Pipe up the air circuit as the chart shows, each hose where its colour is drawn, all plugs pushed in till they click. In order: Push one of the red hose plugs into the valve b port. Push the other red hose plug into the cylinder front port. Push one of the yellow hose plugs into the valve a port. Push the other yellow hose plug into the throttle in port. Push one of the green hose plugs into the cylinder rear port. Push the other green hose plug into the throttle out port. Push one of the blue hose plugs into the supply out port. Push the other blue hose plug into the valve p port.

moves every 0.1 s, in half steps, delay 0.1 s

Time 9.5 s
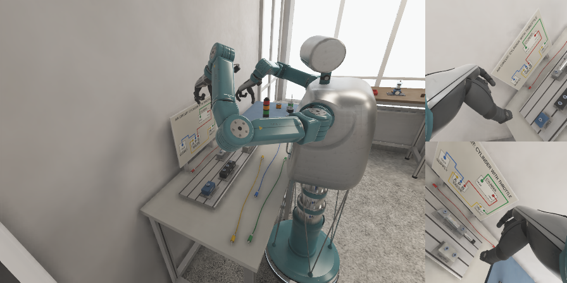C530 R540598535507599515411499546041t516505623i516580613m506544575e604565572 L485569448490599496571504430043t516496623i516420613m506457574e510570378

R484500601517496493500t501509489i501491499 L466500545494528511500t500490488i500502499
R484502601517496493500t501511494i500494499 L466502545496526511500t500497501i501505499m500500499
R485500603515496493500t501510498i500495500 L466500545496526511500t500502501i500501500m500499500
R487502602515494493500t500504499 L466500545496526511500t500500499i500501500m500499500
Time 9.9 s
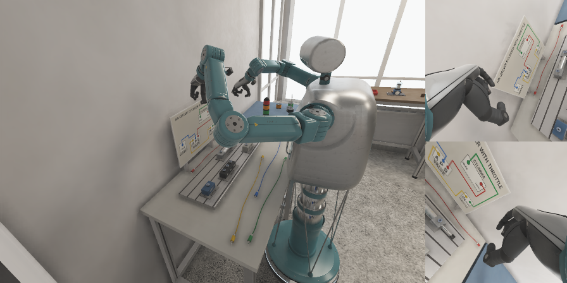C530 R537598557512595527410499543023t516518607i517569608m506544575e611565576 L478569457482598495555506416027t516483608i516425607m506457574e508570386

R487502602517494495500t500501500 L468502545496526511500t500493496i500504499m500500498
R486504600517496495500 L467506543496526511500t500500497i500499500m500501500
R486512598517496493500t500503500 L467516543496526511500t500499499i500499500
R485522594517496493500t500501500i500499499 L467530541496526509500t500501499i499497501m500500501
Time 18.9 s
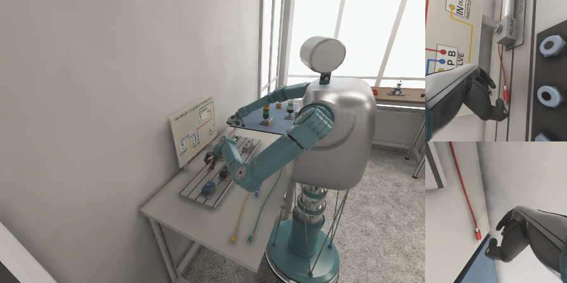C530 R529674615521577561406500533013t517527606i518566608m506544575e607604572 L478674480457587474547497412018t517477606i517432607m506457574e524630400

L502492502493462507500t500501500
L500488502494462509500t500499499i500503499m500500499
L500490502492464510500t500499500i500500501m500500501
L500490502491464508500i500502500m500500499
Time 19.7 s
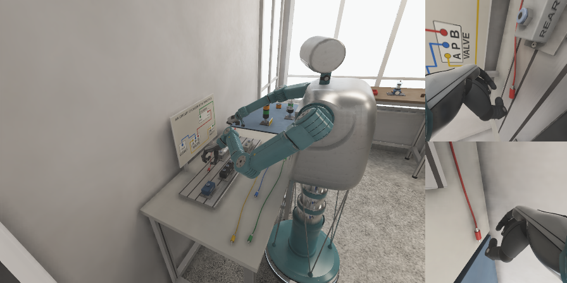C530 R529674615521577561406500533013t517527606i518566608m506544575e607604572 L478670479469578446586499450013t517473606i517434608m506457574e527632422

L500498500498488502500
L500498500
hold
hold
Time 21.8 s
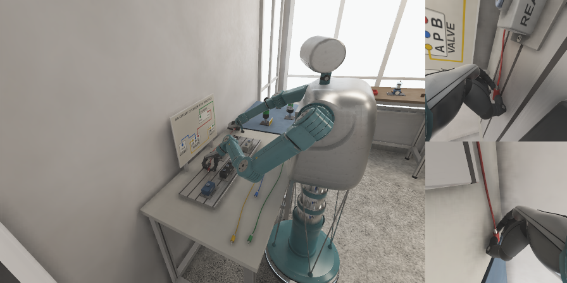C530 R530686616524577560407500537006t517532606i518562608m506544575e602611566 L478681478471584454585501448006t517468606i518438607m506457574e529635417

Rt500502500i500495500 Lt500498500i500504500
Ri499500500 Lt500501500i500501500
Rt501500499i500499499m500500499 Lt500499499i500502499m500500499
Rt501502498i501497498m500500497 Lt501497498i501503498m500500497
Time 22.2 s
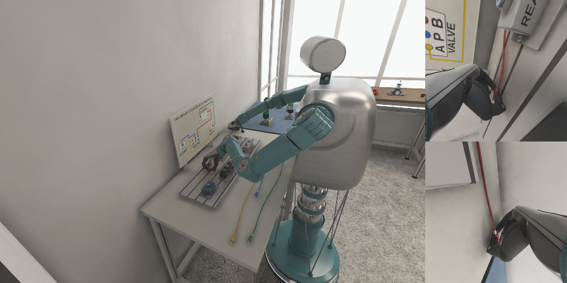C530 R530686616524577560407500537003t517533606i518559608m506544575e602611566 L478681478471584454585501448004t517468606i518440608m506457574e529635417

Rt501504498i501495498 Lt501495498i501504498
Rt500502499i500497499m500500497 Lm500500497
Rt500502499m500500497 Lt501495499i501505499m500500497
Rt500503499i500496499m500500497 Lm500500497
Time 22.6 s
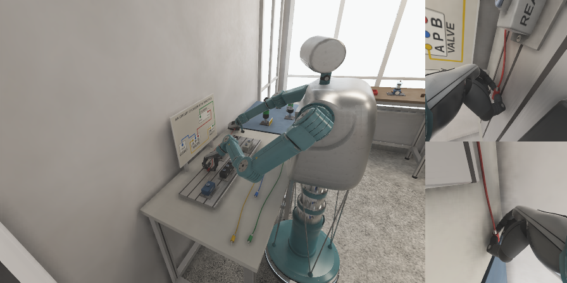C530 R530686616524577560407500537003t518533606i518558607m506544572e602611566 L478681478471584454585501448003t518467605i519441606m507457571e529635417

Rt500502499i500497499m500500497 Lm500500497
Rt501504498i501495498m500500497 L500502500t501493497i501506498m500500497
R500496500t501508496i502492496m500500497 L500498500t501488494i501510495m500500497
R500486500498502502500t502513493i503487493m500500497 L502490500502500498500t502485492i502513493m500500497
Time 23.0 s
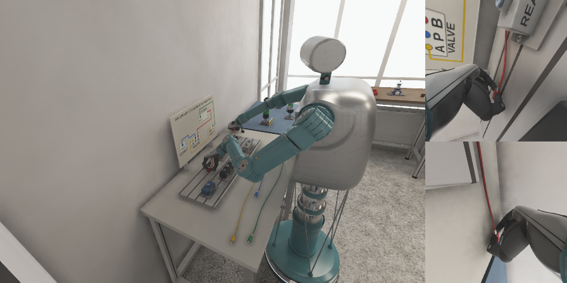C530 R530686616524577560407500537003t517533606i518558607m506544568e602611566 L478681478471584454585501448002t518466606i519442607m507456568e529635417

R498472498497502505500m500500497e509478517 L502478500504498499500t502487493i502512494m500500497
R497460494495504507500t501508496i501492496 L502466498508496499500t502490495i502509496
R498452488490508512500t500506496i501494497m500501498 L504458499515496495500t501493496i501506497m500499498
R497446482485510517500 L506454499521494494500
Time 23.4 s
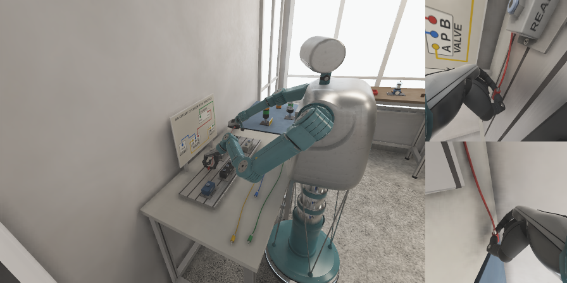C530 R530681615523578558408498539002t518533606i518558607m506544564e605607569 L478677478472585456586501449002t518466606i519442607m507456564e528635415

R494442477482512522500 L508450499525492493500
R492442471480514524500m500501499 L510450498529490492500m500499499
R492446467479516526500 L510454498533490492500
R491448463479516526500e523480516 L512458500533490492500
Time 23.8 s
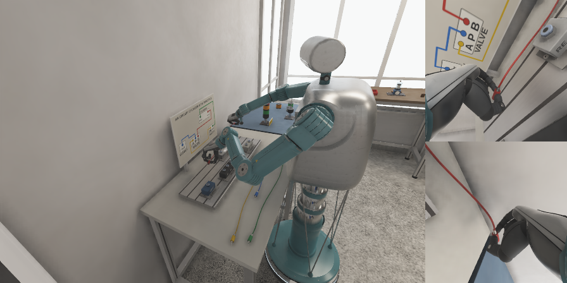C530 R528669609514588545412490547003t518533606i518558607m506545563e611602574 L480667479479593471589506454003t518466606i518442607m507455563e528635410

R490454459479516526500e521482512 L514460499531490492500
R490460457479516526500 L516466499531490492500
R490466455479516526500 L516470499533490492500
R489472453479516526500 L516476499533490492500
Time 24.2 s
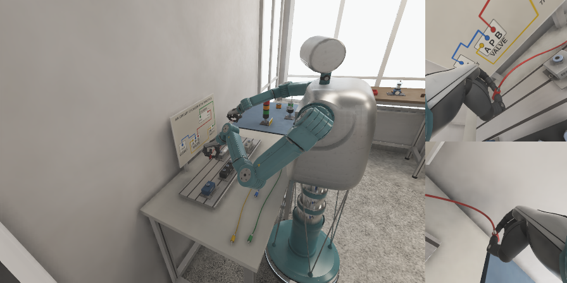C530 R526659600500595530422482559003t518533606i518558607m506545563e616599577 L483658479485599494592511463003t518466606i518442607m507455562e529636405

R487478452479516526500 L516482499531490492500
R486484450477514527500 L518486499531490492500e520516474
R488490449479514526500 L518492501533490492500e523518471
R488496449479516526500 L518496501533490492500
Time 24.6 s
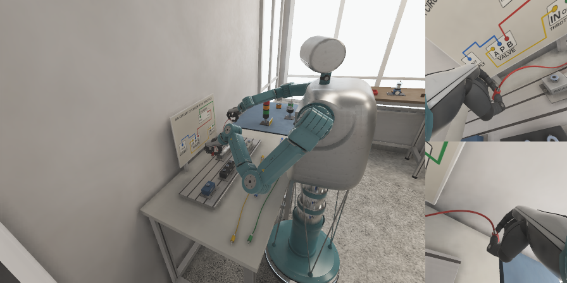C530 R522654589483598515433478571003t518533606i518558607m506545563e619601578 L487654480491598517595514473003t518466606i518442607m507455562e533640400

R488498447479516526500 L518500499533490492500
R488500447479516526500 L518502499531490494500
R488502447479516526500e500522492 L518502501531490494500
R488502447479514526500e498522490 L518502501533490492500
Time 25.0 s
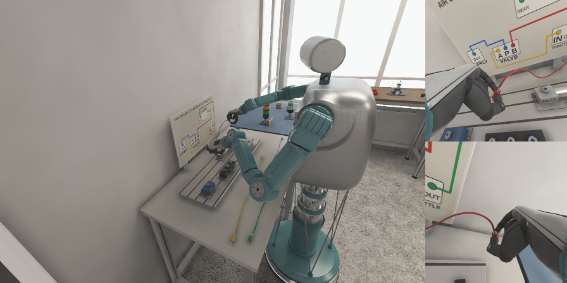C530 R519653578466594502447479582003t518533606i518558608m506545563e620606576 L491654481494592540598514483003t518466606i518442607m507455562e541644395

R488504449479514526500e500528488 L518504501533490492500
R489506451479516526500e499534486 L518506501533490492500
R489508451479516526500t500507496i502493497e497536484 L518508501533490492500
R489510453479516526500t499506496i501494497 L518510501533490492500
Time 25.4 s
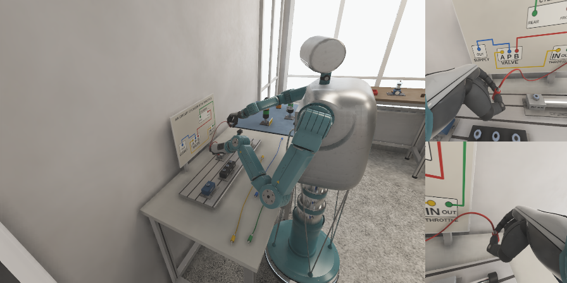C530 R516654566448585493461483590003t518533606i518558608m506545563e619612574 L495654482495580560599511494003t518466606i518442607m507455562e550649390

R490510457479516528500 L516512501533490494500
R490514459479514528500t500506497 L516514501531490494500
R492520459480514526500i501493496 L516518499531490492500
R493522461482514524500 L514522499529492492500
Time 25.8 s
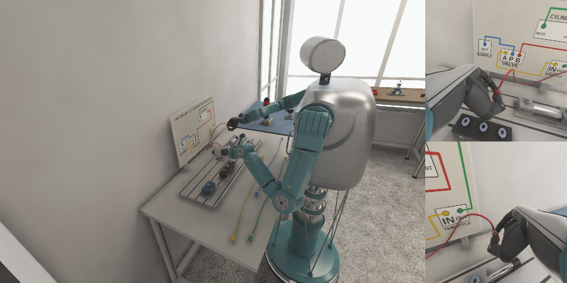C530 R513655557431571487474492596003t517534606i518558608m506545563e619620569 L499655483494563577600506503003t518466606i518442607m507455562e562653387

R492520469485510517500i501493497 L513520502522494496500
R494516477490506512500 L508516500514496497500
R497510486 L504510501508498499500
hold
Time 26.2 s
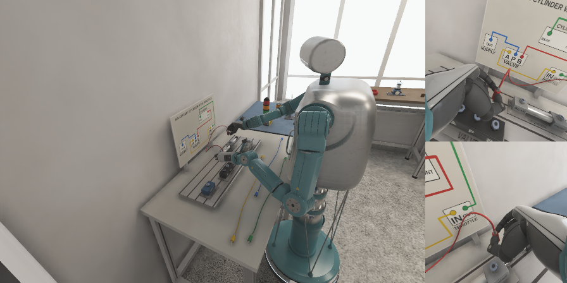C530 R511659550421559485482500598003t517534606i518558608m506545563e619628564 L502659483493550586600501508003t518466606i518442607m507455562e572654387

L500500500
hold
R500500498 L502500500
R502502489502502500500e493498497 L510502500500500502500
R504502479504502499500 L521504502501500504500
